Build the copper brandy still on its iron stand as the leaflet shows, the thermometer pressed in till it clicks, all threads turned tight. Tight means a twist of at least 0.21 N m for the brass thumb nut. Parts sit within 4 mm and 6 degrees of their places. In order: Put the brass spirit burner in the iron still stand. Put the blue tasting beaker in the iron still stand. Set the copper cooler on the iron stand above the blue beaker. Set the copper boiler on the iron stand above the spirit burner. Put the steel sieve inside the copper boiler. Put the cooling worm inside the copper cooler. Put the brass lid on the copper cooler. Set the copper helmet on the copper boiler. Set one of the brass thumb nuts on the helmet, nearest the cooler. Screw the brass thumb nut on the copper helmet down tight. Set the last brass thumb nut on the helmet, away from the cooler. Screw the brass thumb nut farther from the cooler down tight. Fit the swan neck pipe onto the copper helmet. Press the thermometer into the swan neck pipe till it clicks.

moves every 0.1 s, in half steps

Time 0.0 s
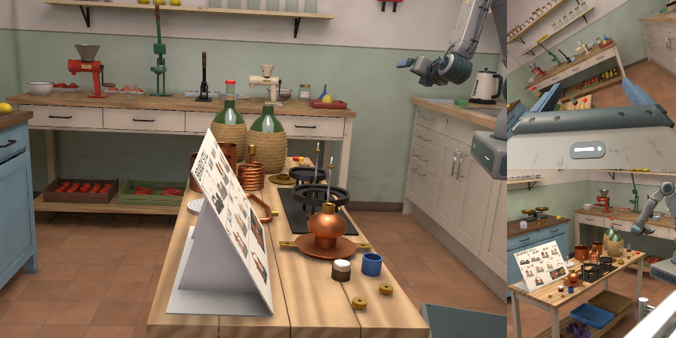C515 R631516648485510598593537510110e674437626

hold
R489514504493502499500
R471536513481508498500
R449562520470512496500
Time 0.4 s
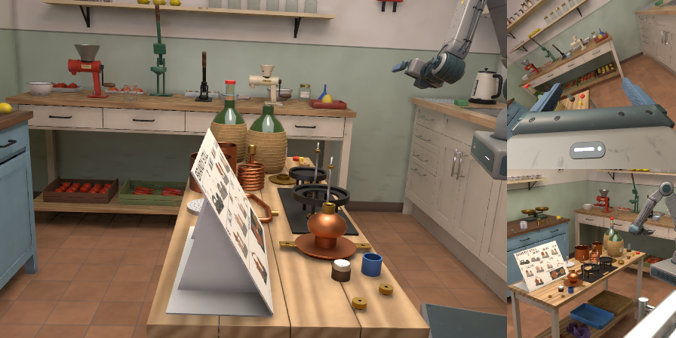C515 R627521650489519598593536503110e672438627

R431586526459516497500
R422600529450520498500
R418604531449520499471
R416604529448520501500
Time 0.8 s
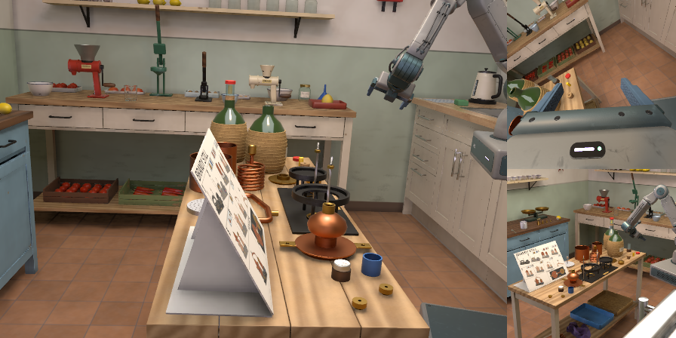C515 R610542656503552585592531477089e660446635

R417602528448520504500e444552568
R417602525448520506500
R417602525448520506500
R414602522448518509500
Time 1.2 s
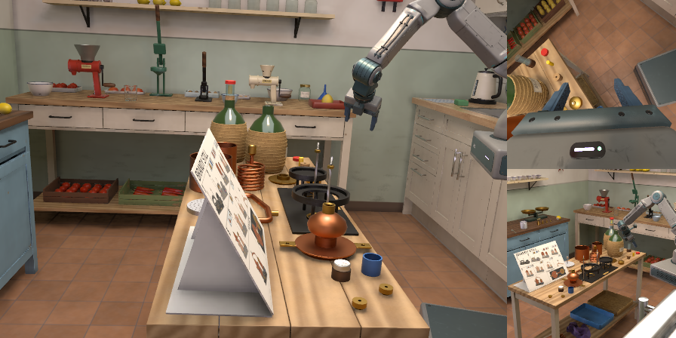C515 R592565662512580558586521453081e648459650

R413600521450518513500
R414600522452520515500e464590582
R415600521452520515500
R415600521452518517500
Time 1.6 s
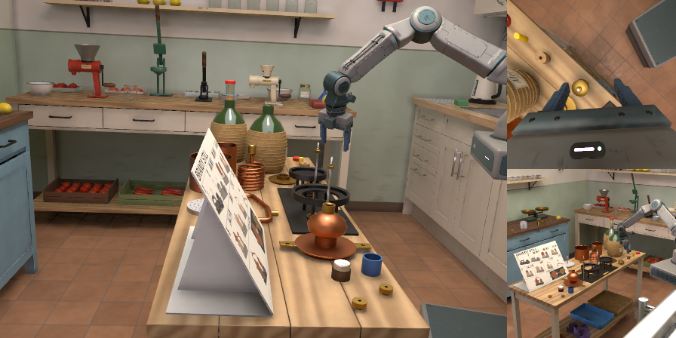C515 R573586667510597524576509435081e640478666

R417598519456518518500
R433586515464516515500
R454568509475510511500
R476540504485506509500
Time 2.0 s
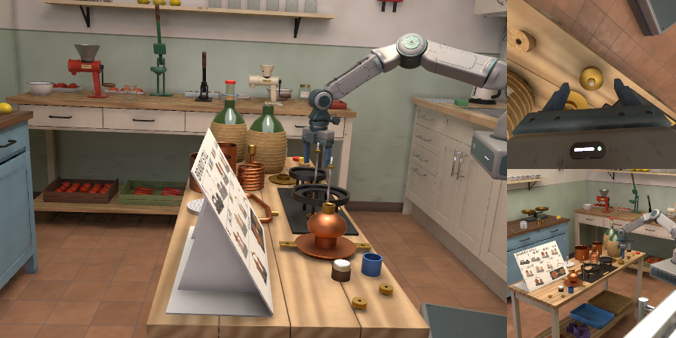C515 R561603670502600501568500427081e635499676

R490514500
hold
hold
R501504498
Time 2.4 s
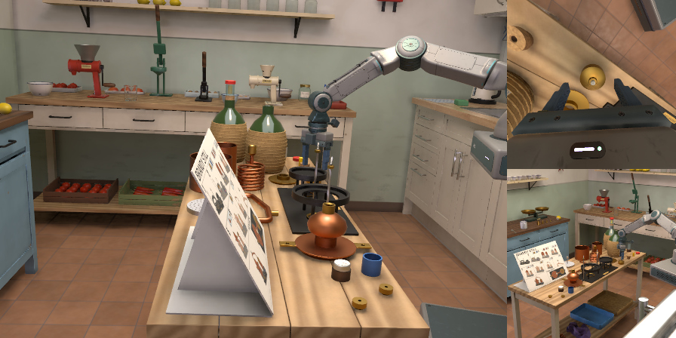C515 R560604670500600500568500427081e635502677

R501526496502498501500
R501548493
R499554494e490540500
R500546497
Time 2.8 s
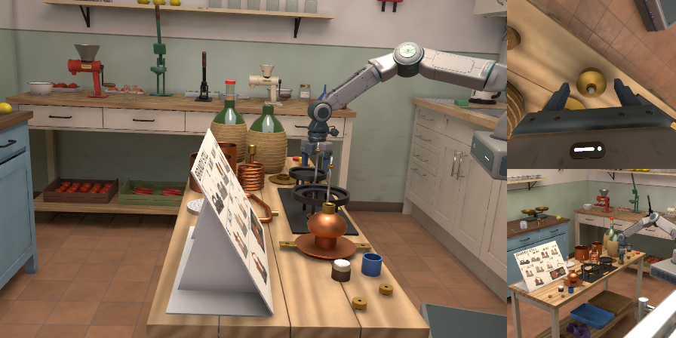C515 R560614669500600500569500427081e634507677

R501528498
hold
hold
R500498500500500500460
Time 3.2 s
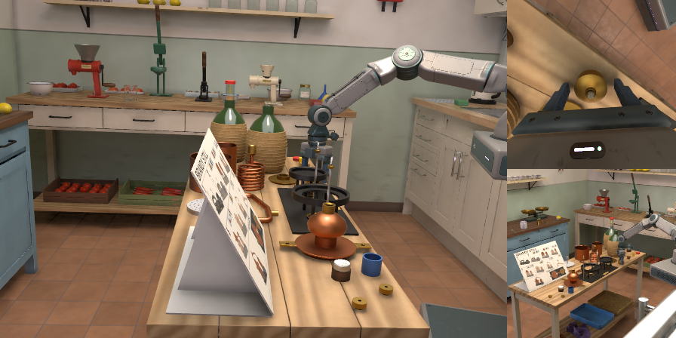C515 R560616669500600500569500427081e633509677

R500500500500500500460
R500500500500500500460
R500500500500500500490
R500500500500500500490
R500500500500500500490
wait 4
R504480495500502500500
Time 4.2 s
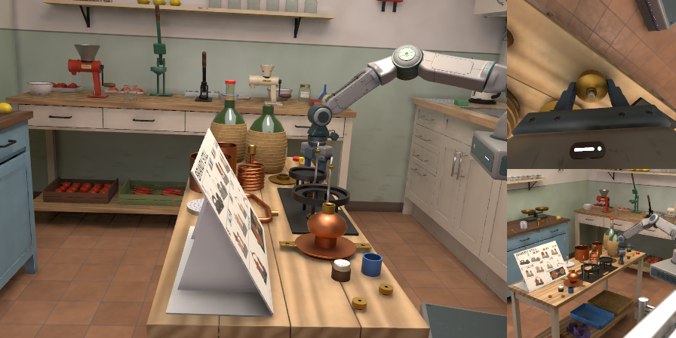C515 R560616669500600500569501427055e633509677

R510462488500506500500
R525448466500516500500
R540446442500526500500
R548448420500536500500
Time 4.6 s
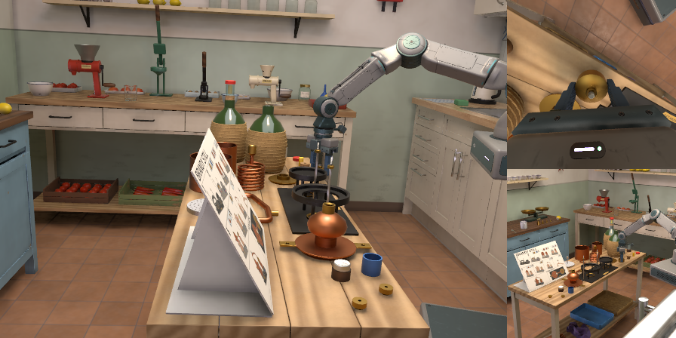C515 R565606662499600501560501420055e636497675

R552452408498544499500
R552456400498548499500
R544458396500550497500e504438441
R534460390500554497500
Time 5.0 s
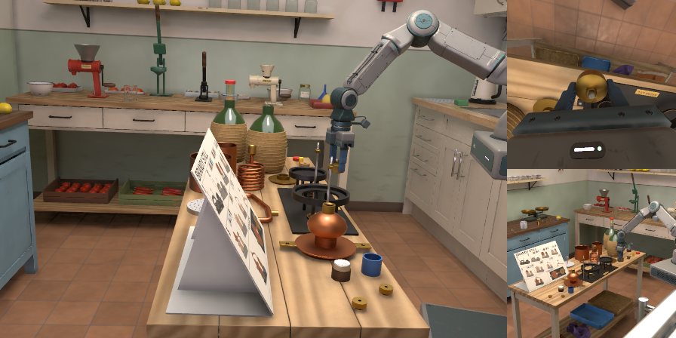C515 R575597640499600501528501404055e637480663

R525464388498556499500
R513466387498558499500
R499468385498558499500
R483472385498558499500
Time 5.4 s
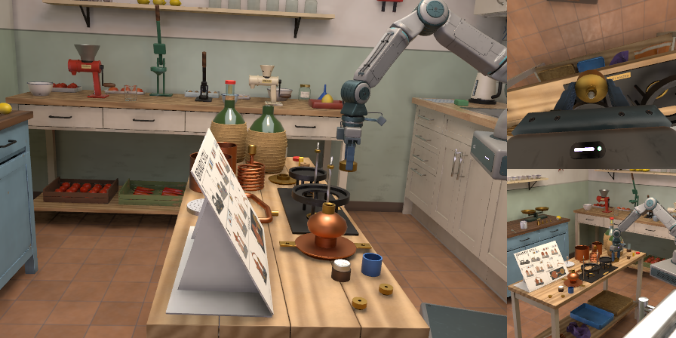C515 R578590616500600500485500401055e636472645

R472476386500558500500e484508416
R460480389500558500500
R449486395500556500500
R438492399500554500500
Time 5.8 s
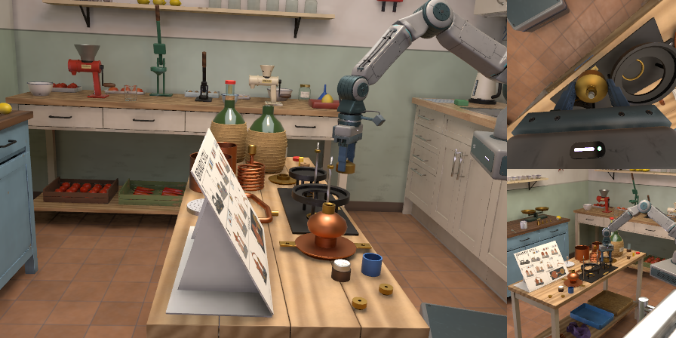C515 R570585591500600500445500416055e632476627

R431498407500552500500
R431508420500546500500
R438518433499538502500
R456528456499524502500
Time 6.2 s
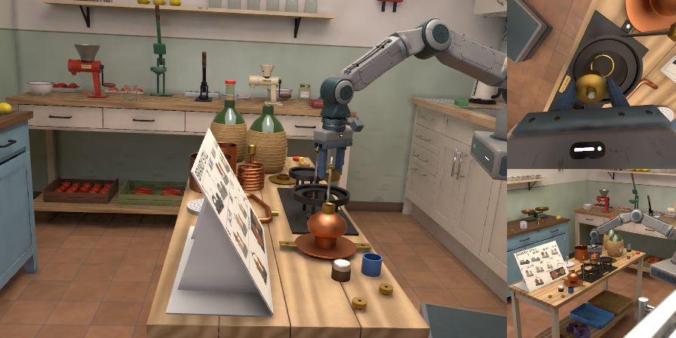C515 R556587573501600500420500440055e627493610

R472530477500514503500
R486518491
R496504499
hold
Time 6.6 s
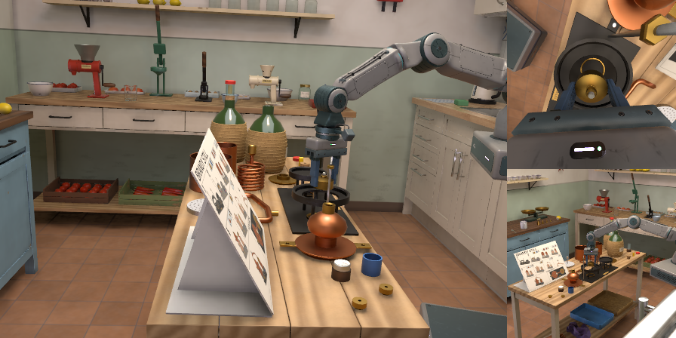C515 R552591570499600500416499445055e625501607

hold
hold
hold
R497498500500500497500
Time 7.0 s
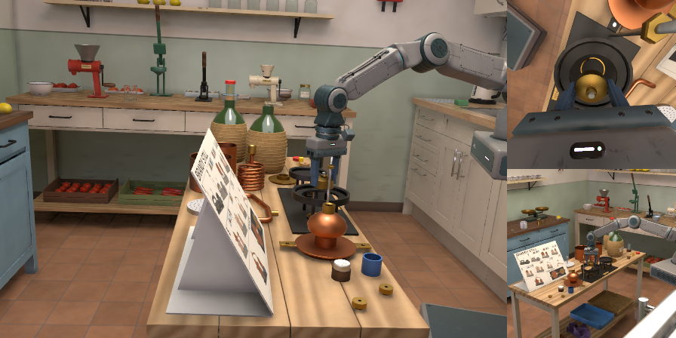C515 R552591570499600500416499445055e625500607

R493500499
R494518498
R498538499
R500556500
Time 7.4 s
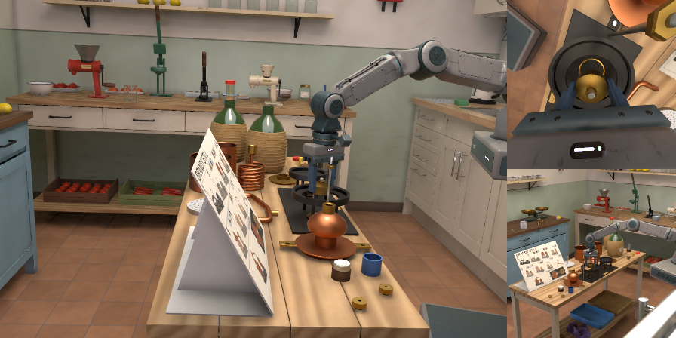C515 R551597570501600500416500445055e624506606

R502566501
R502562501
R500548500
R500536500
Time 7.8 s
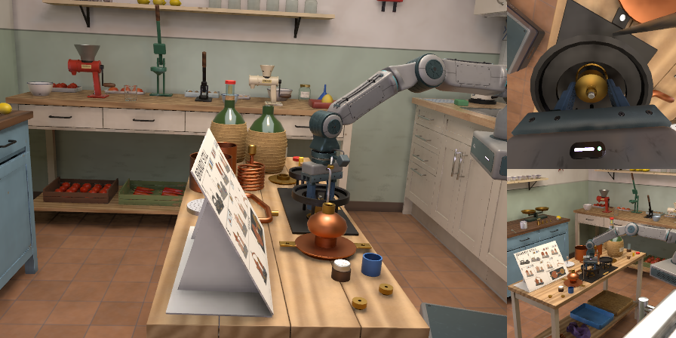C515 R551609570501600500416500445055e623515604

R500528500
R502522501
R500514500
R499506502
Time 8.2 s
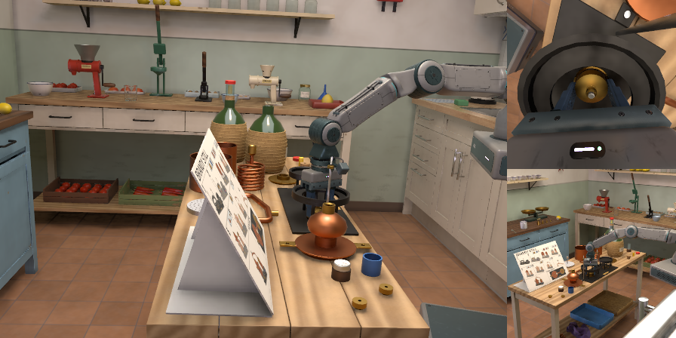C515 R551613570500600500416500445055e623519604

hold
hold
R500500500500500500510
R500498500500500500507
hold
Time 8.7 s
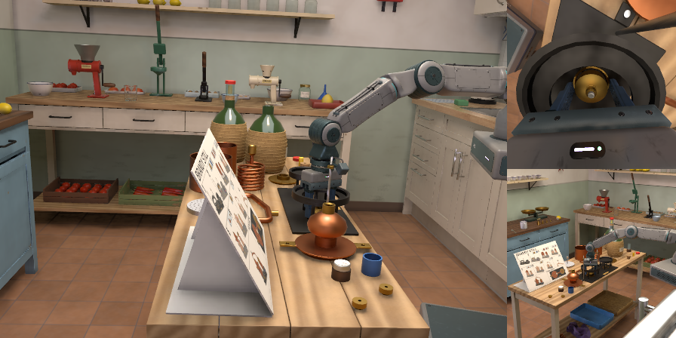C515 R551613570500600500416500445061e623519604

hold
hold
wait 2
R500476500e500482510
R500448500
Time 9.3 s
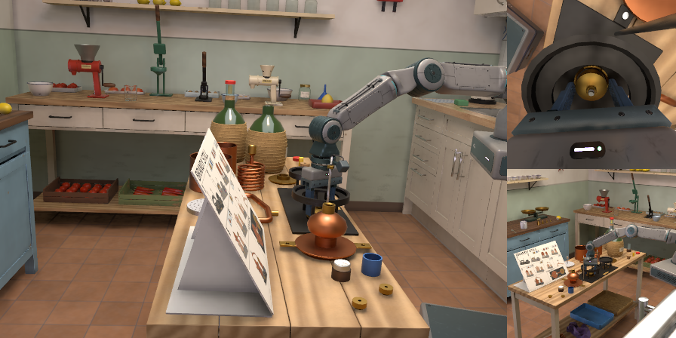C515 R551610570500600500416500445062e623518604

R502422501
R508416496498502499500
R519426490495508496500
R535444480488516493500
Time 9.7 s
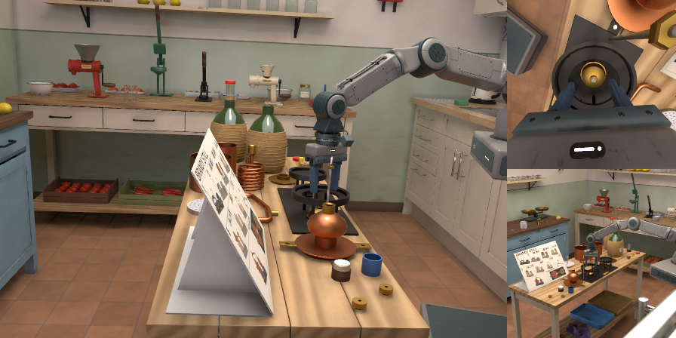C515 R554594568502600497414500449062e625504607

R560458462478528489500
R580466444467538486500
R586476431460544485500
R581488421456548487505
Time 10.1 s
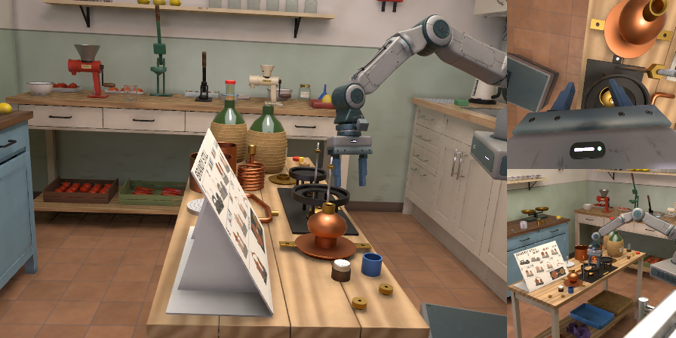C515 R570588555506595471403499476062e628488614

R569498414455550491500e506470549
R557502409454550496500
R541506407453550500500
R528510404453550503500
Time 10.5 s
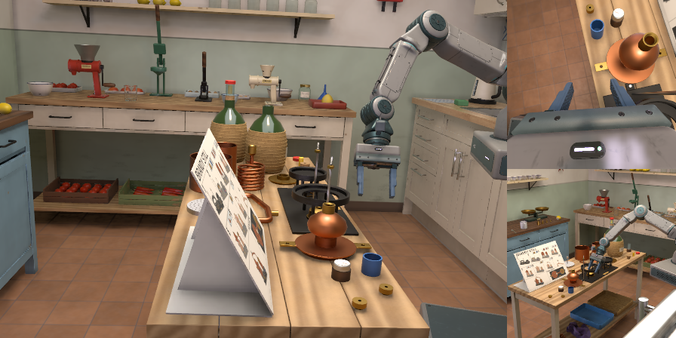C515 R581589536491580441401499513067e628485623

R513514402454550509500
R499516401456550513500
R485518399459548518500
R474520396459548521500e473642470
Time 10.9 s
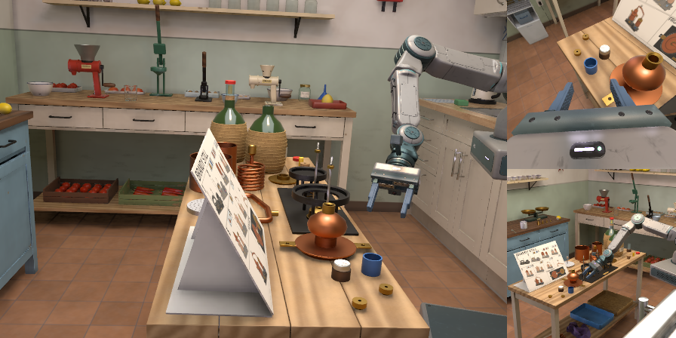C515 R580593514460557428412498548067e622503625

R465526398462548523500
R461530406467546524500
R468534429476534519500
R477532455486522514500
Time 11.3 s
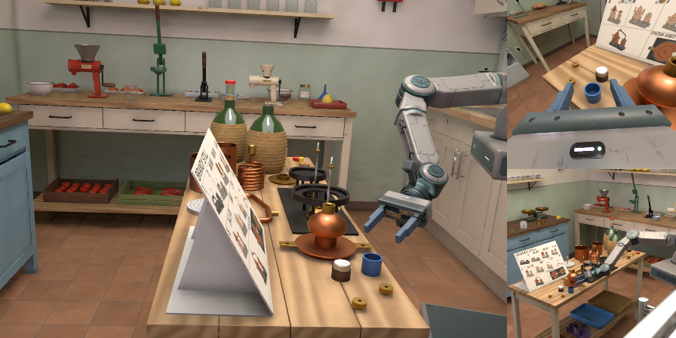C515 R573599496434534433429499570067e622531611

R487518481492512509500
R497508495
hold
hold
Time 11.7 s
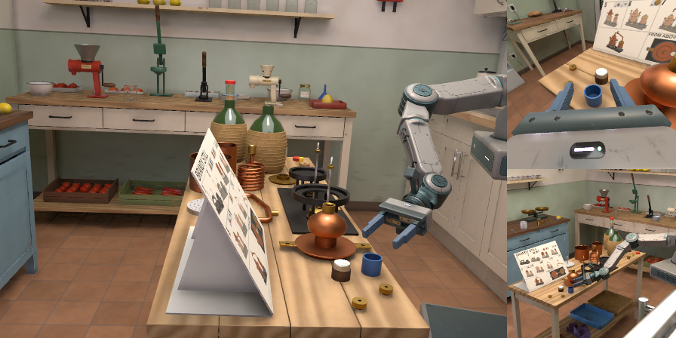C515 R573600494430531435432499573067e623537607

R494520495
R488538490502500501500
R485546487
R485546487
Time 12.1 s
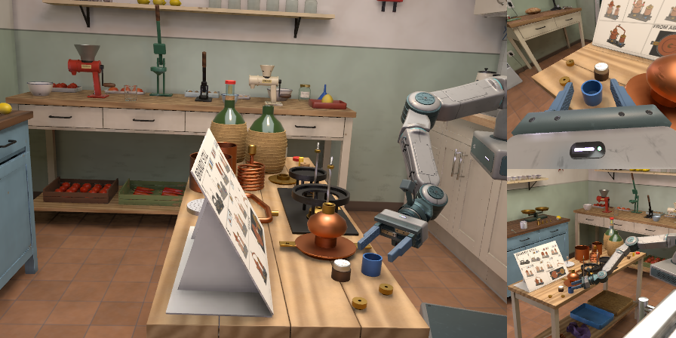C515 R570608492430531435432498573067e625542604

R486540489
R490532490
R494518495501500498500
hold
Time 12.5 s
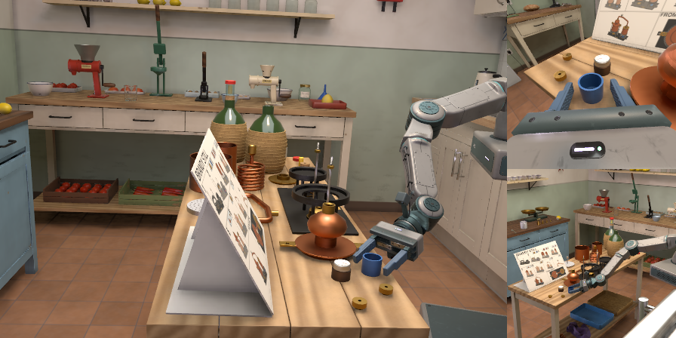C515 R568613490430531435431498573067e628548600

hold
R500498503500500500470
hold
R500500500
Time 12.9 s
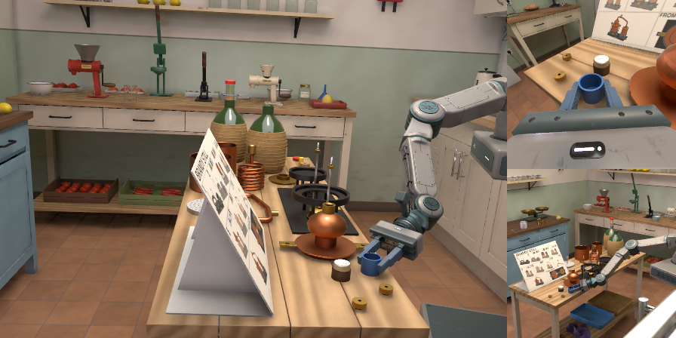C515 R568613490430531435431498573041e627548600

hold
hold
hold
R505482509500502500500
R509464523500504500500
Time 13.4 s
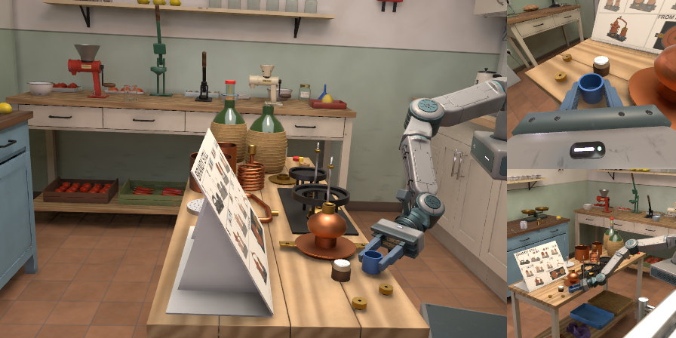C515 R569611492430531436432498574041e627547601

R517456555500510500500e476454548
R528462585500516500500e475456565
R533468608499518502500e477466585
R533474620499520502500e483476587
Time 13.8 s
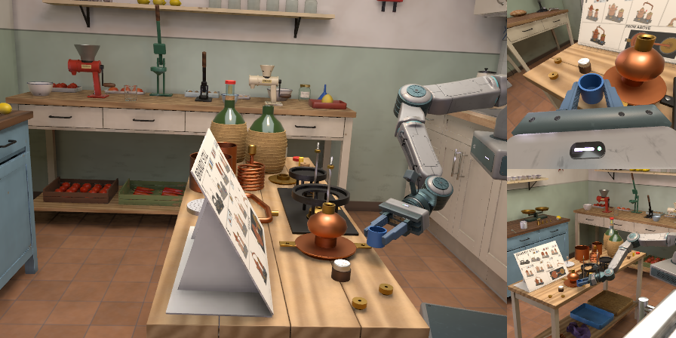C515 R575604511423531444441498581041e622538615

R531484629500524500500e489482589
R525486633500524500500e494486586
R521492634500524500500e498488587
R514494634500524500500
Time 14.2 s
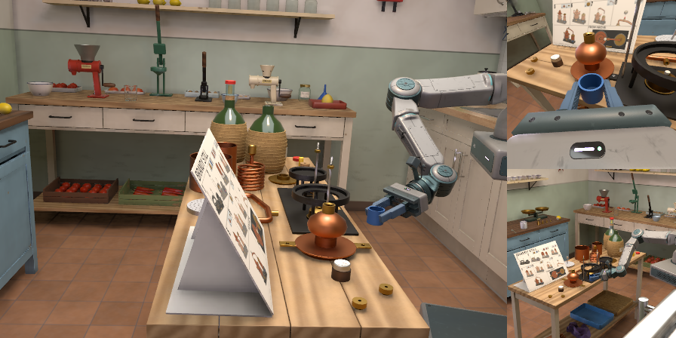C515 R580601540415531459456498590041e620534634

R510496635499524502500
R504498636499526502500
R499502636500526500500
R494504635500524500500e521490582
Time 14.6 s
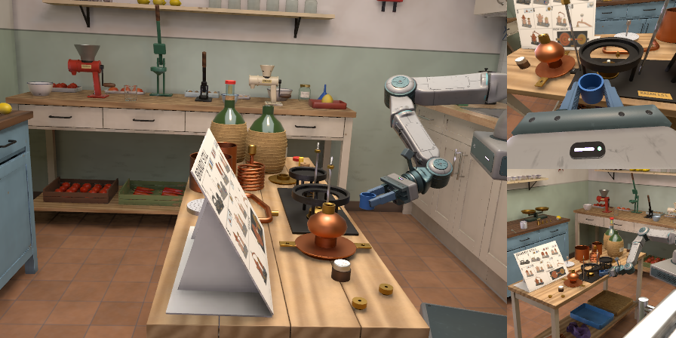C515 R581601569408531475473498596041e623534653

R489506636500524500500e525488583
R484506635500524500500e529488581
R480510634499524502500e533494579
R474514632499524502500e534492572
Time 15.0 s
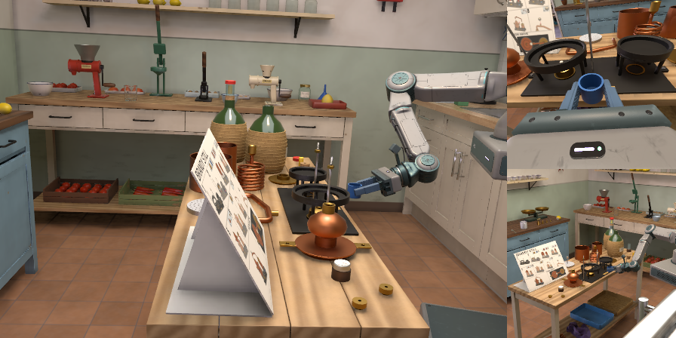C515 R578603599405531491490499600041e629531671

R470518628500522500500
R470522618500520500500
R477526590500516500500
R483526558500510500500
